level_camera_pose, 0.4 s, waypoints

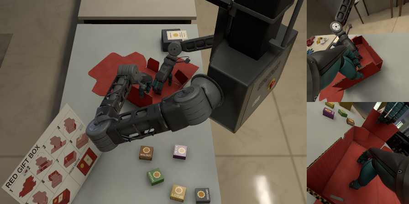R 68 1399 1256, 3 100 -5, -64 -2 -76, 74, tips 15 2 124, 21 91 125, 4 92 125, -12 91 122. L -30 1267 1110, -3 100 -5, -59 -6 -81, 5, tips 14 -24 126, 21 -50 123, 5 -38 109, -10 -37 104. Base. Camera 1416, 1 77 64, 100 -1 0
R517850564503600495436498424074t500500500i500500500m500500500r500500500 L493817528497600495441494419005t500500500i500500500m500500500r500500500 B500500500

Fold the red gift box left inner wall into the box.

R519854563506600496436501423081t498498500m501510502 L500819538480594472445466424000t497482496m500505495r501506493
